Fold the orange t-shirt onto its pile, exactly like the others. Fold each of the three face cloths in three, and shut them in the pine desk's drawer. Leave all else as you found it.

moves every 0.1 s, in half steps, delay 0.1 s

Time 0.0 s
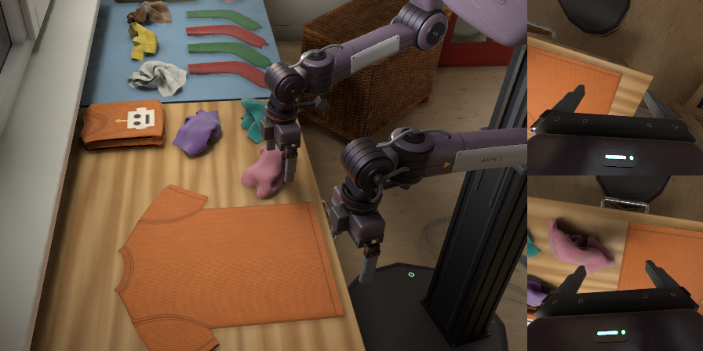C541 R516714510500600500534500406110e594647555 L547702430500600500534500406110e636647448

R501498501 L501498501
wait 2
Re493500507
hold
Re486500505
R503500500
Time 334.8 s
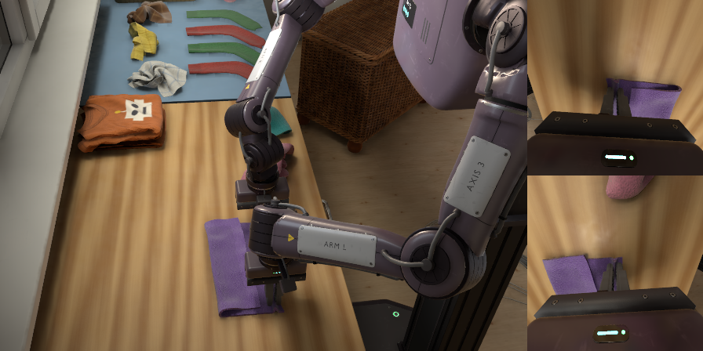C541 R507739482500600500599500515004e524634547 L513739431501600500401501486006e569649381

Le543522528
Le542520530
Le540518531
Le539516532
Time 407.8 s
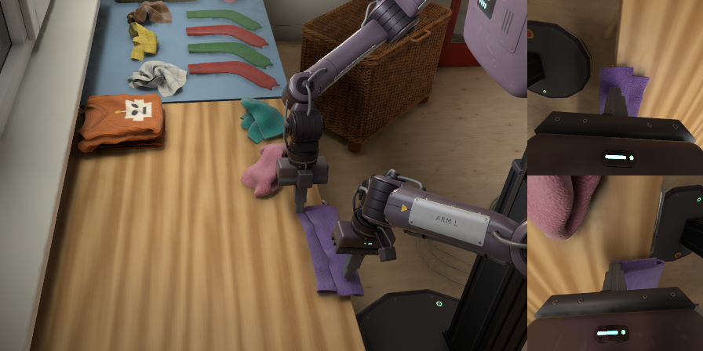C541 R528737495499598482599503514000e580647561 L551734446483599497403483486000e604644382

R501504499
R501504499
R501504499
hold
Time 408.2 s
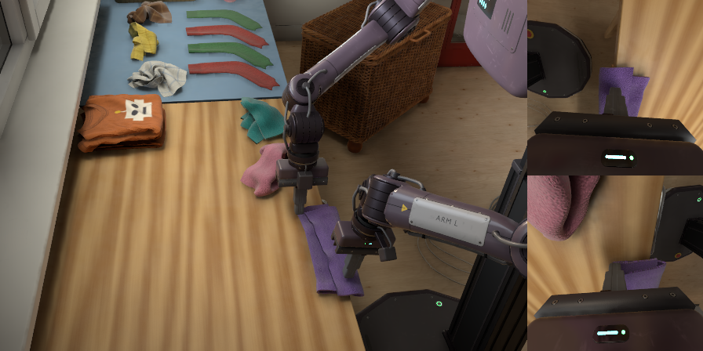C541 R528738495499598482599503514000e580647561 L552734446483599497403483486000e604644382

hold
L501504501
L501508501501500501500
L501508501
L500504500
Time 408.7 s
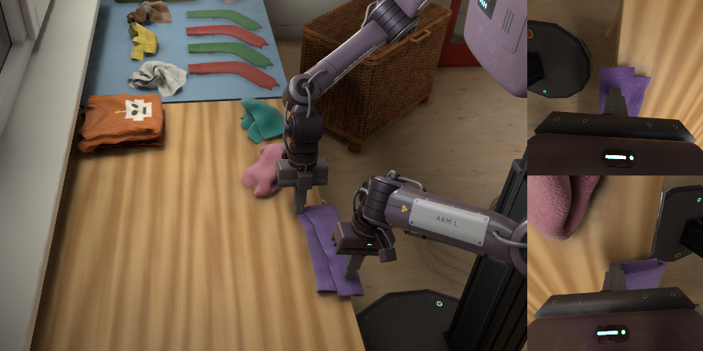C541 R528738495499598483599503514000e580647560 L552736446483598497403482486000e604644382

L498502504
L496500504
R503502500 L491498503
L490498501
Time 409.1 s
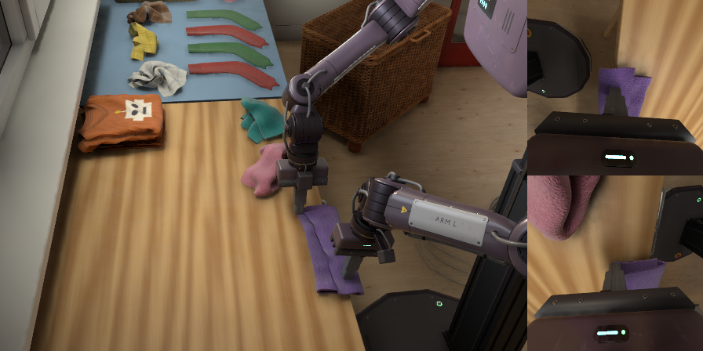C541 R528738495499598483599503514000e579647560 L551736447483598498403482486000e604644383

L489500502
L487500504
L491498503
hold
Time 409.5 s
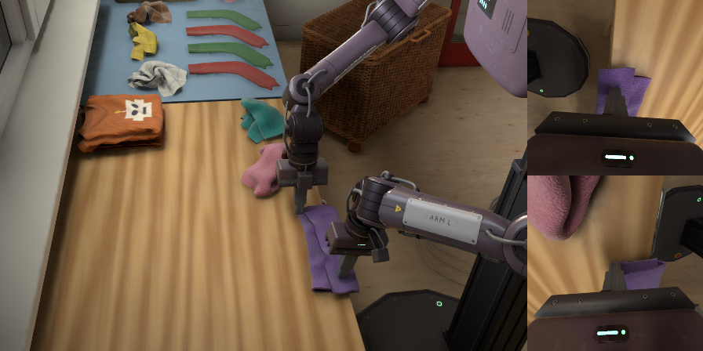C541 R528738495499598482599503514000e580647561 L548736447483598498403482486000e602645384

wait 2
L500500500
L500498500501500499510
L501484499502500496509e493498501
L503472497502500493514
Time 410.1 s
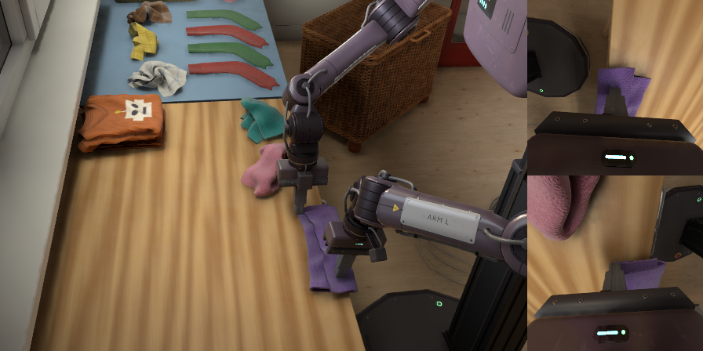C541 R528738495499598482599503514000e580647561 L547736447483599498403483486000e602645385

L500474497500502492500
L500482497500502489527
L495490494502500484500
L486498491503500480540
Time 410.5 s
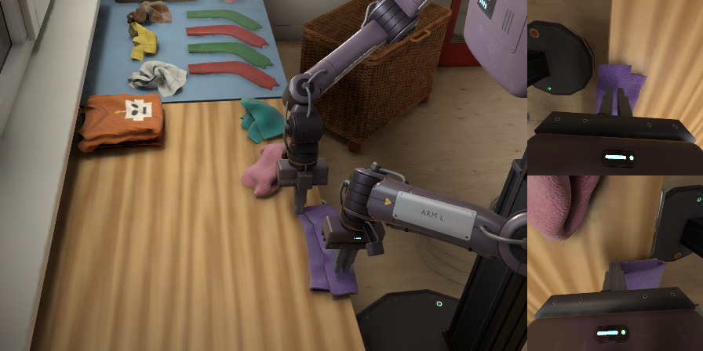C541 R528738495499598482599503514000e580647561 L547731446489599499402489486008e601645386

L475500488502500479533
L469500485502500479540
L474500486504500477500
L480500491502500479500
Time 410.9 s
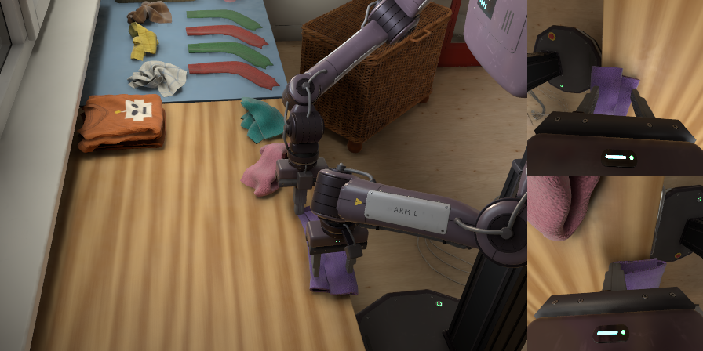C541 R528738495499598482599503514000e580647561 L542731444505600501401505486065e593645393

L489504497502500487500
L499512499
L501522499
L501526499
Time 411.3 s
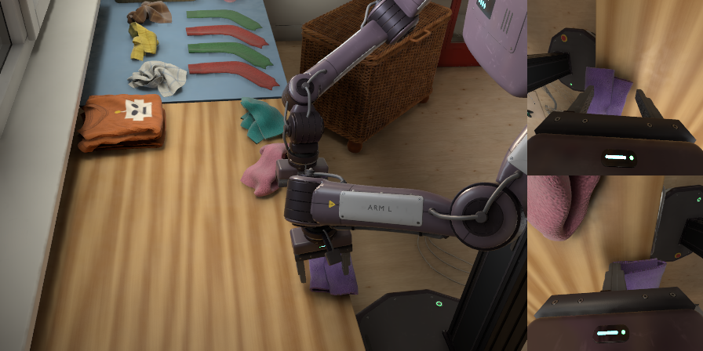C541 R528738495500598482599503514000e580647561 L539732443515599503402515486076e587644398

L501522499
L500516500
L501508501
hold
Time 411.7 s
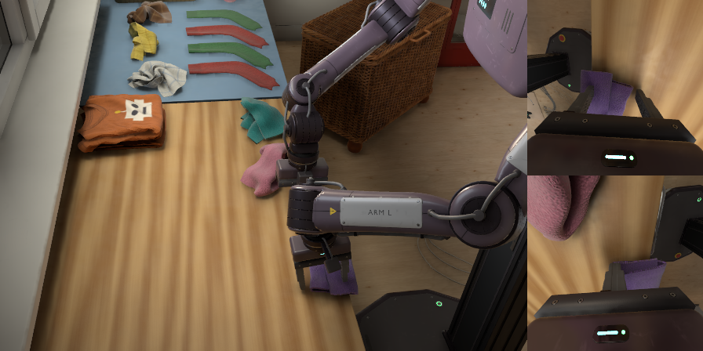C541 R528738495499598482599503514000e580647561 L539737443515599503402515486076e587644400

hold
L501500499500500500497
hold
hold
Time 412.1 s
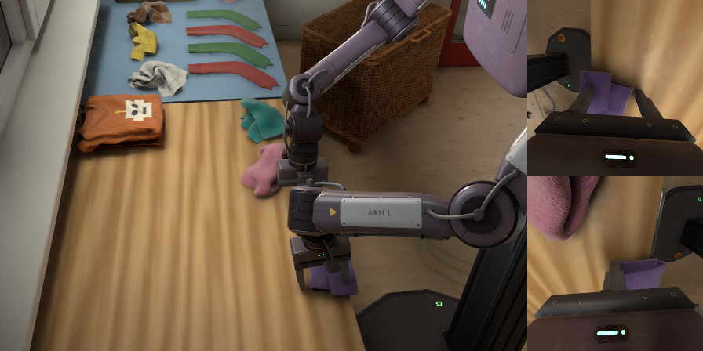C541 R528738495499598482599503514000e580647561 L539738443515599503402515486076e587644400

hold
L501498499500500500494
L501498501
L501498501
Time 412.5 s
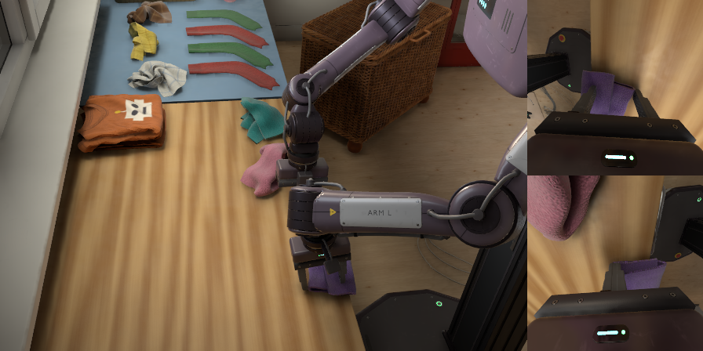C541 R528738495499598482599503514000e580647561 L539738443515599503402515486067e586644400

hold
L501500499500500500493
hold
L501498501
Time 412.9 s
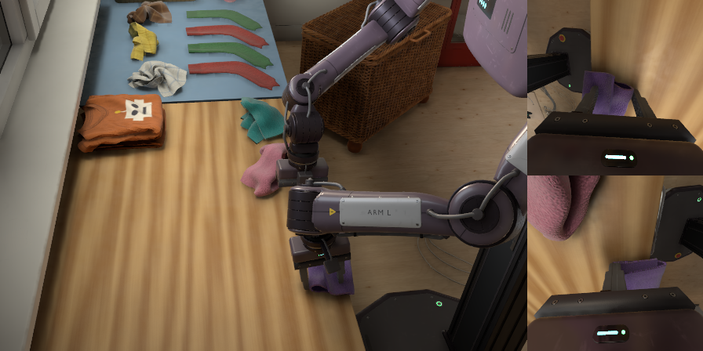C541 R528738495499598482599503514000e580647561 L539738443515599503402516486061e586644400

hold
hold
L503500500500500500493
hold
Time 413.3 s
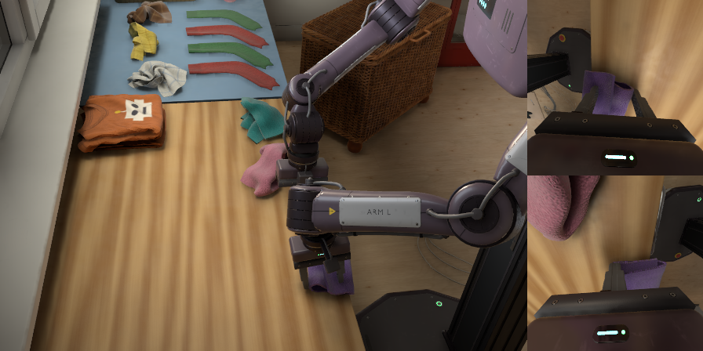C541 R528738495499598482599503514000e580647561 L539738443515599503402516486054e586644400

hold
hold
L503498500500500503494
hold
L503500500500500500500
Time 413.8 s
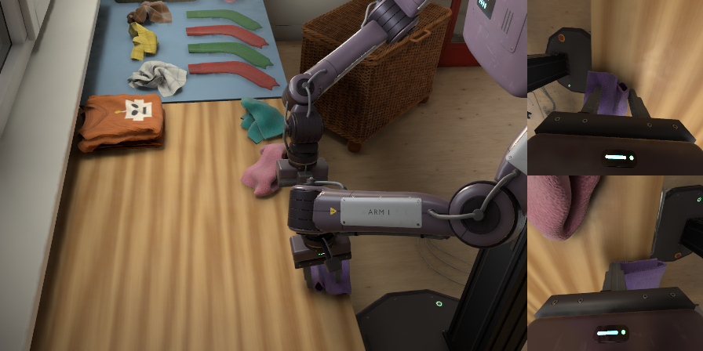C541 R528738495499598482599503514000e580647561 L539738443514599503402515487048e587644400

hold
hold
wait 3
R501498499 L500496500500500500513
R501492499 L497492500500500500514
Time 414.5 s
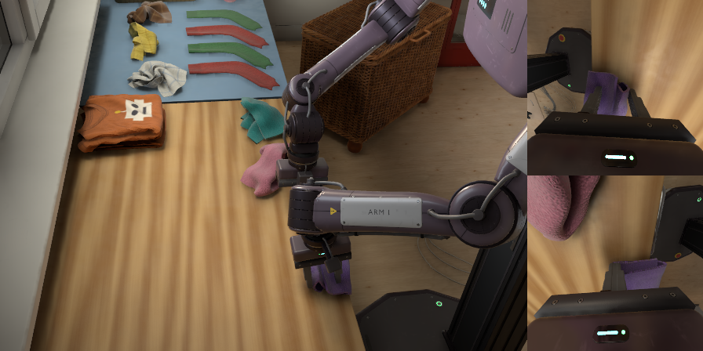C541 R528738495499598482599503514000e580647561 L539738443515599503402515487048e587644400

R503482497 L499484499
R504474496 L502476496
R504468493 L503470494
R503468489 L506468495500498500500
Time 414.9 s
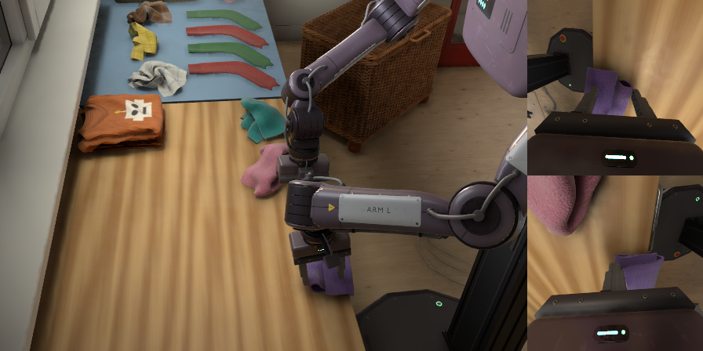C541 R529734495499598482599503514000e580647561 L539734443515599503402515487062e587644399

R502476487 L506476495503492497500
R503486486497500500500 L507488493506484495496
R505492485 L507496493510476493500
R505494485497500500500 L507498493513472491494e499492482
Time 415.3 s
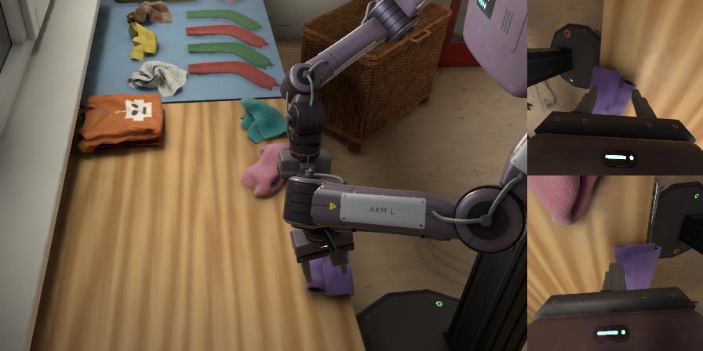C541 R529730492499598481599503514000e580647561 L540730442517598507404518479062e587644397

R503494483497500500500 L507498490513470491500e495486477
R505496482496500498500 L506496489513468491497e499486476
R503496480 L509498492514468489500e502490476
R503496480496500501500 L510498490514470489500e504490475
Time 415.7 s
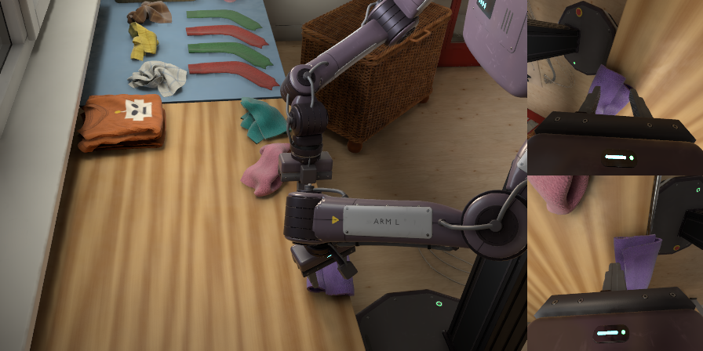C541 R530729488500598479599503514000e579647559 L541729440521595521413528459053e588642392

R503496480496500501500 L512496489513470491500e508490473
R506496480496500498500 L510496490513470491495e511488473
R506496478496500498500 L513498491513470491500e512490475
R505496476 L512498489513468491500e518492475
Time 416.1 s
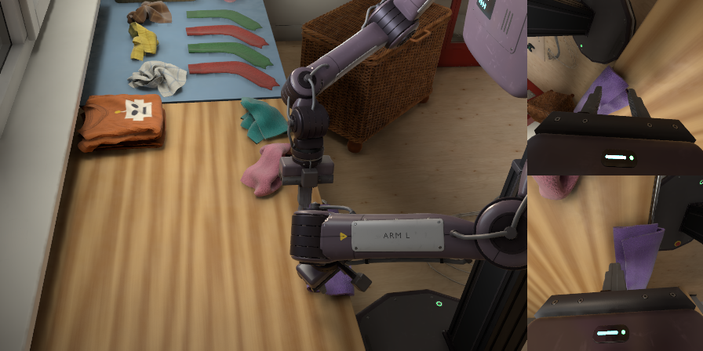C541 R530728483500597476599503514000e579648558 L543729437521591536427539444048e591640386

R505496476496500501500 L513498488514468489500e522498479
R505496473 L515498486513470491495
R505498473497498500500 L516498488513470491500
R504498472496500498500 L516498488514468492500
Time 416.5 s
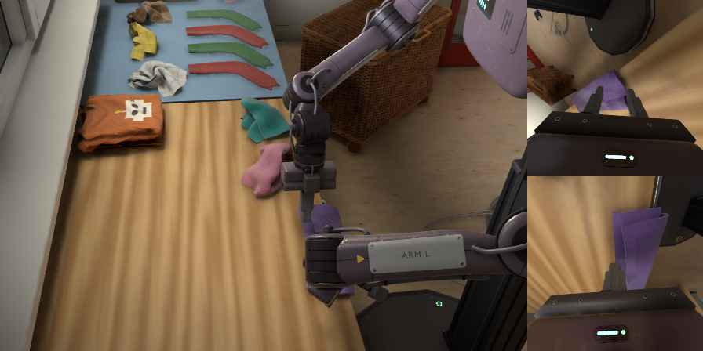C541 R531728477500596473599504514000e579649554 L546729434517584551448552432043e598640380

R504498472494500500500 L515500486513468491500
R505496470 L516498485513470491495
R505496470497500500500 L516498485513470491500
R505498468496500498500 L519498485513468491500
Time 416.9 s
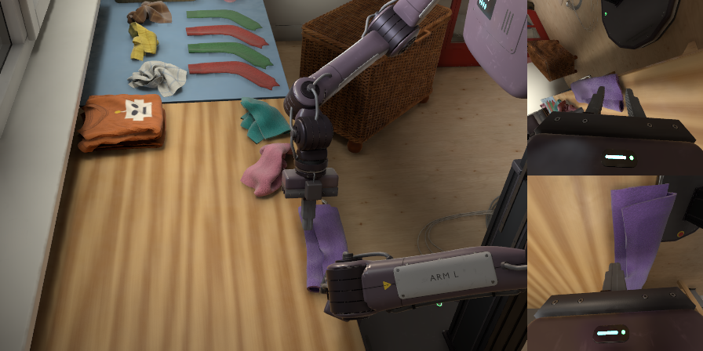C541 R532727470501596471599504514000e578650550 L549729431510578562469562428038e606640376

R505498468 L519498485514468489500
R505498468496500501500 L520500484514470489495
R505498465496500501500 L519500482513470491500
R507500466496500498500 L520498484513468491500
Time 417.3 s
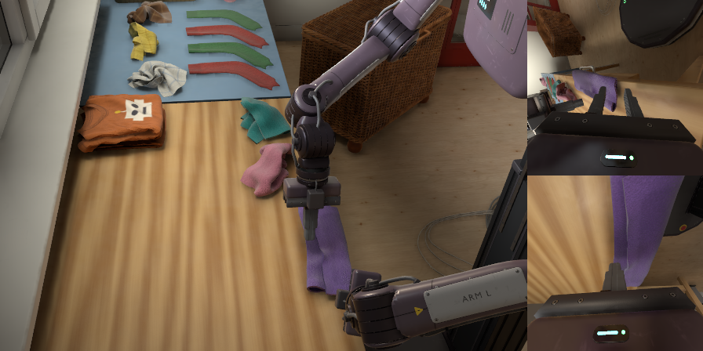C541 R532727463501595468599504514000e578650547 L552729427501571570489570429033e613641375

R507498463496500498500 L520498484514468492500
R505498465496500501500 L520498484512472492500
R504498477 L513498491507482496500
L504498499503494500497
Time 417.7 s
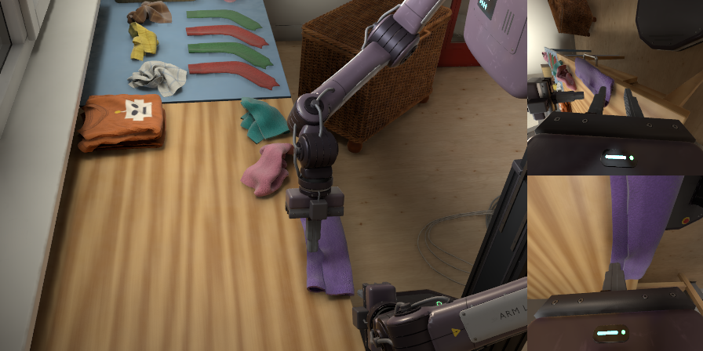C541 R533727455501594466599504514000e577651542 L557729423489564576509577436033e624640373

L500498503500500500500
hold
hold
hold
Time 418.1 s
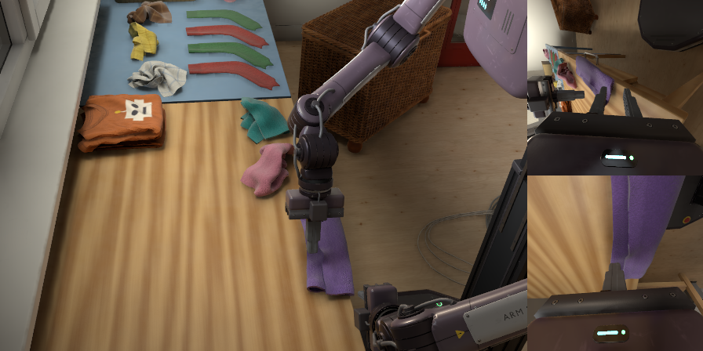C541 R533727455501594466599504514000e577651542 L556729423489564576509577436030e624640373

hold
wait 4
R501498504 L501498504
hold
hold
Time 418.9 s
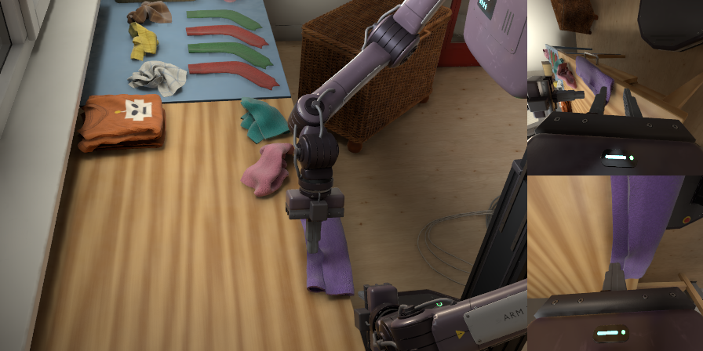C541 R533727455501594466599504514000e577651542 L556729423489564576509577436030e624640373

hold
R499506496
R498514489
R499516484
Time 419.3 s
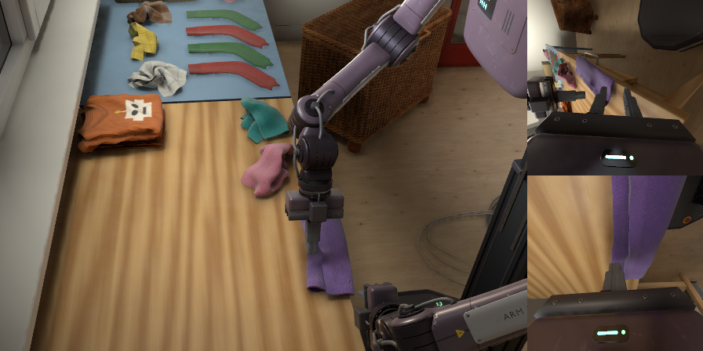C541 R533728454501594466599504514000e577651541 L556729424489564576509577436030e624640373

R500518486
R500518486500500500500
R500516486
R499516487
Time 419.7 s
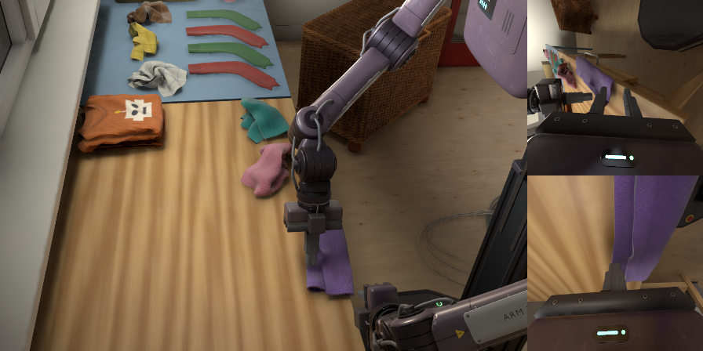C541 R532733451501594466599504514000e575651537 L556729423489564576509577436030e624640373

R499514487
R500508494500500500500
R501502499
hold
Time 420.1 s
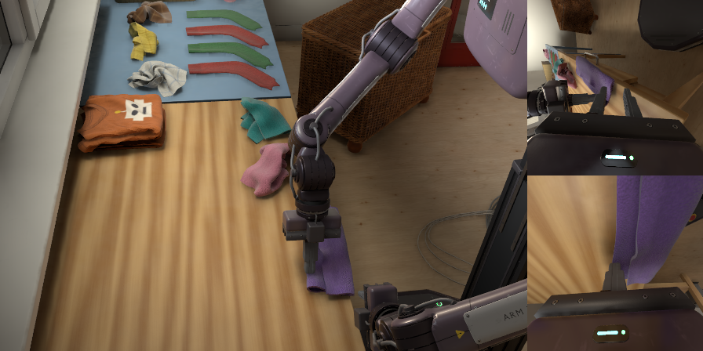C541 R532735448502594466599504514000e574650534 L556729423489564576509577436030e624640373

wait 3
R501500501
R501502501
hold
hold
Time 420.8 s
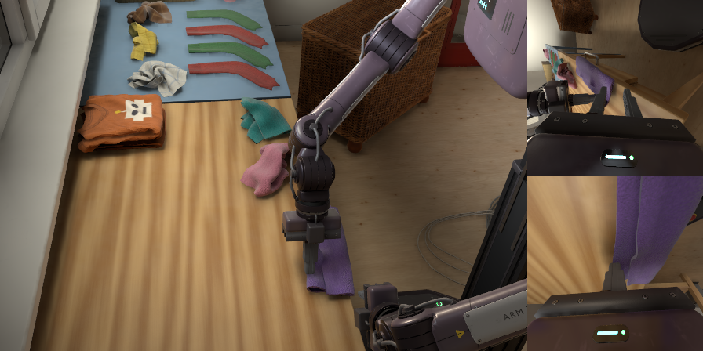C541 R532736448502594466599504514000e574650533 L556729423489564576509577436030e624640373

R501500501
hold
R503500500
R503500500
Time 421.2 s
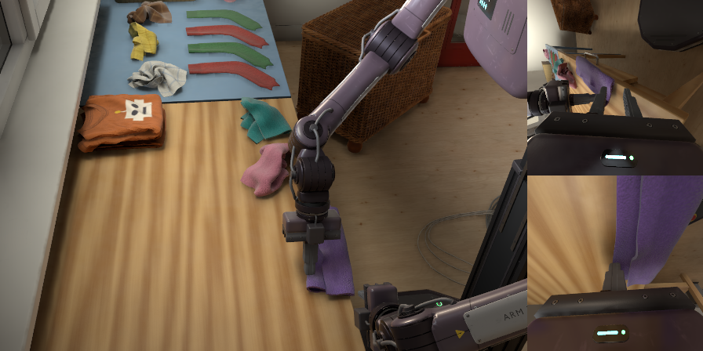C541 R532736448502594466599504514000e574650533 L556729424489564576509577436030e624640373

hold
R508502503
R514502503
R517502503
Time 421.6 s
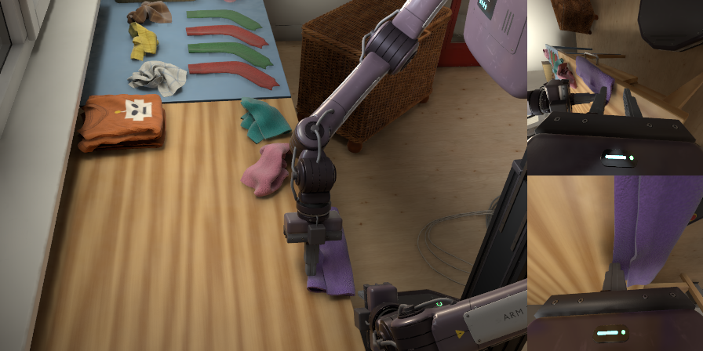C541 R533737448502594466599504514000e575650533 L556729423489564576509577436030e624640373

R520502503
R520504503
R517502503
R517502503
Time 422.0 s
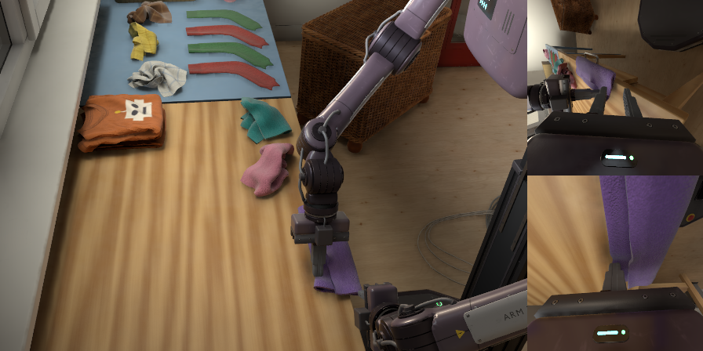C541 R537737448501594466599504514000e577651535 L556729424489564576509577436030e624640373

R517504503
R517504503
R518504505
R518504505
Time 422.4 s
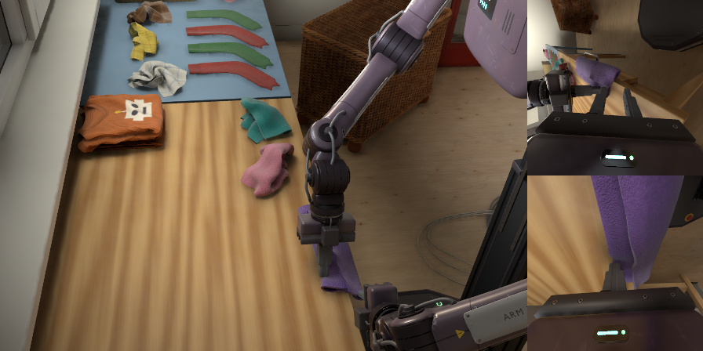C541 R540738448501594466599504514000e579652536 L556729424489564576509577436030e624640373

R518504505
R514504503
R507504504
hold
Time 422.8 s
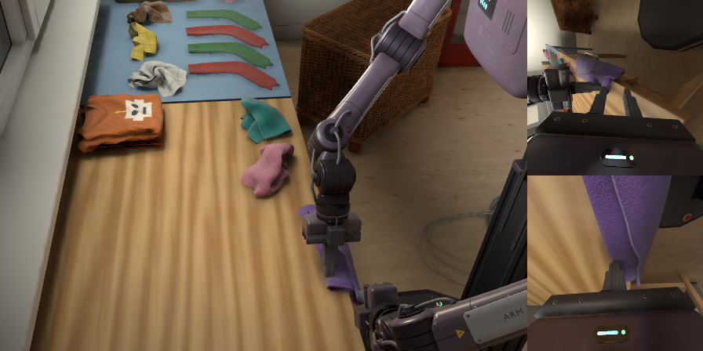C541 R542738449501594466599504514000e580653538 L556729424489564576509577436030e624640373

hold
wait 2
L503498506496512507500
L503498509491526514500
L503498509488530517500
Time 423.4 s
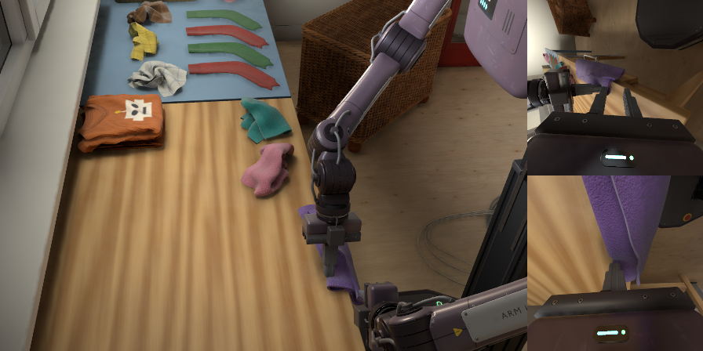C541 R542738449501594465599504514000e580653538 L557729424491566575502575434030e624640373

L504498507488530517500
L504498507488530517500
L504500507488530517497
L503498509490530518500
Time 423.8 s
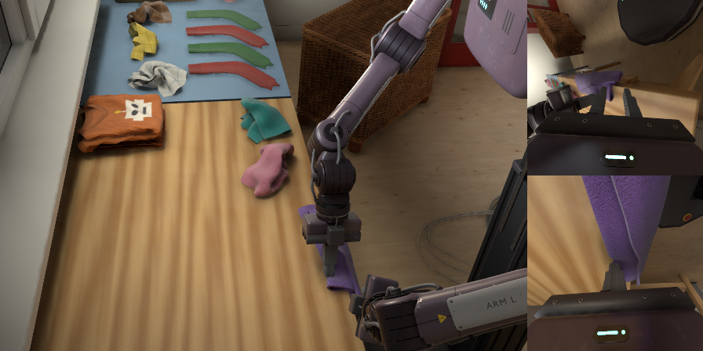C541 R542738449501594465599504514000e580653538 L557729425499571570477568430030e620639372

L503498509488530517500
L503498509488530517500
L504500510488530517500
L503500509488530517500
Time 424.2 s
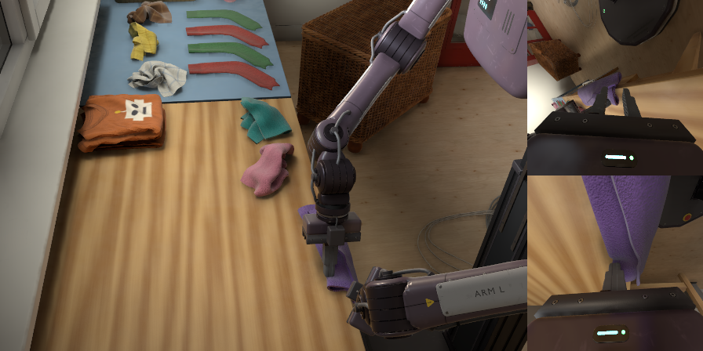C541 R542738449501594465599504514000e580653538 L557729427505577563453558433027e617638371

L503498509490530515500
L503498509490530515500
L501500510490530518497
L501500510490530518500
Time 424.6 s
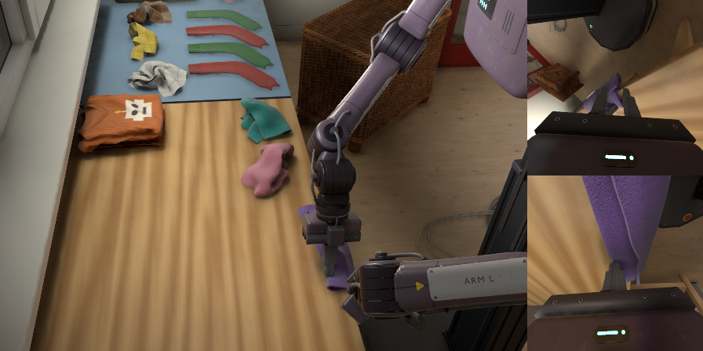C541 R542738449501594465599504514000e580653538 L558729428509583555432545443027e614637370

L503498509488530517500
L503498509488530517500
L503500509488530517500
L503500509488530517500
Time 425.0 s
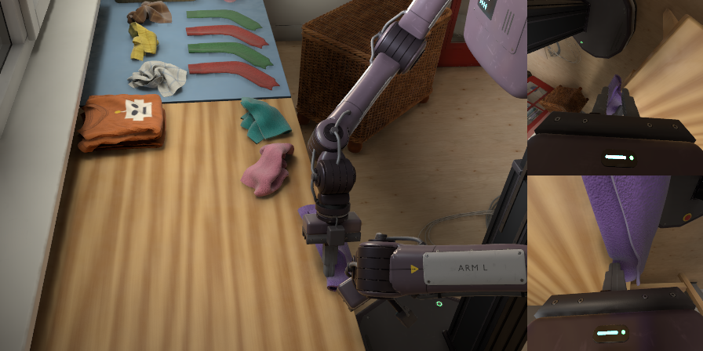C541 R542738449501594465599504514000e580653538 L558729430509589544413529460024e612636370

L500500508488530517500
L501500510488530517500
L501500510491528517500
L501500510493522512500
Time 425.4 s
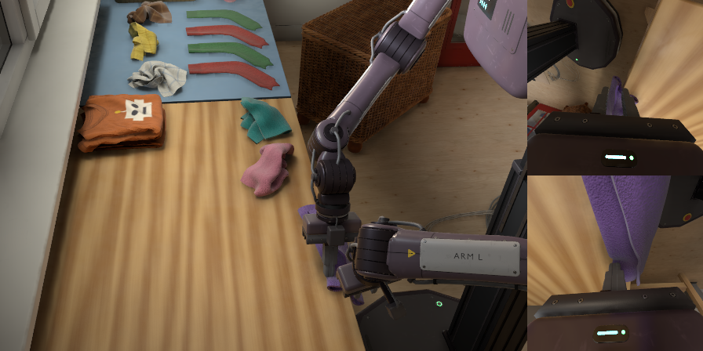C541 R542738449501594465599504514000e580653538 L558729432507593536404517476024e610636370

L503502509494516508500
L500508508497508506500
L500514508
L503518509
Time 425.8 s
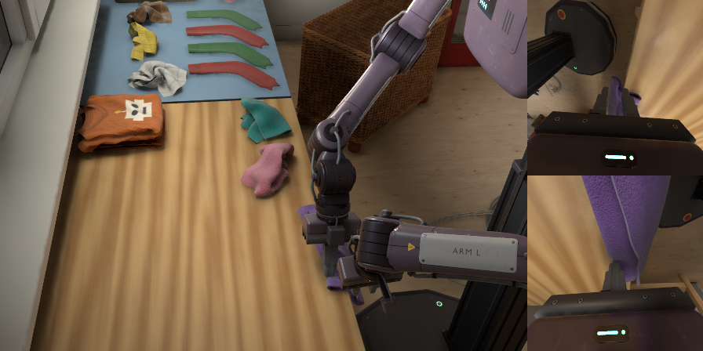C541 R542738449501594465599504514000e580653538 L557731433505595532402510486024e610637371

L502522511
L501526510
L501528510
L501530510
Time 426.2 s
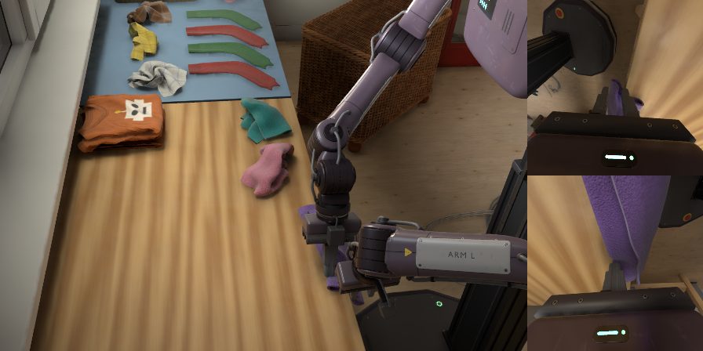C541 R542738449501594465599504514000e580653538 L557737435505595532402510486024e609639374

L501528510
L501518507
hold
hold
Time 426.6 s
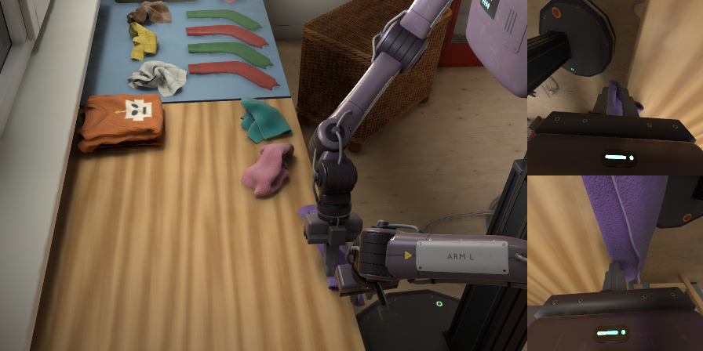C541 R543738449501594466599504514000e580653537 L557739436504595532401509485023e609640375

R499506501
hold
hold
R500504503 L504516507502500496500
L504514507502500493497
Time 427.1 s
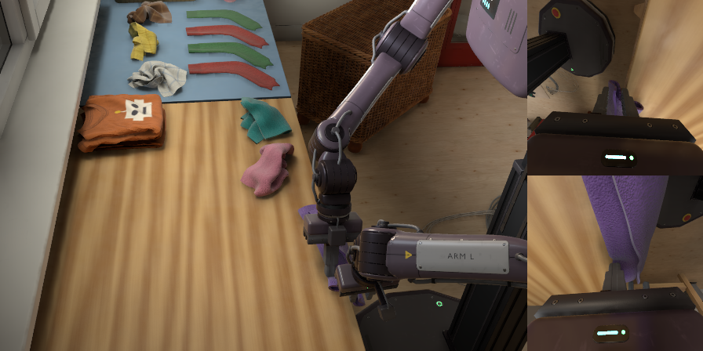C541 R543738449501594466599504514000e580653537 L557739436504595531401509485022e609640375

L507514507
L510514507503502497495
L511516509
R500504503500500500500 L517516512
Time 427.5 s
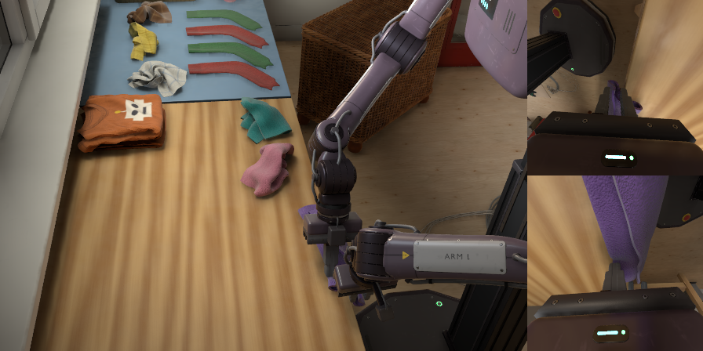C541 R543738449502594466599503514000e580653537 L557739435505595532402510485018e608640375

L518520513
L518526513
L518532513
L519536515502502493492
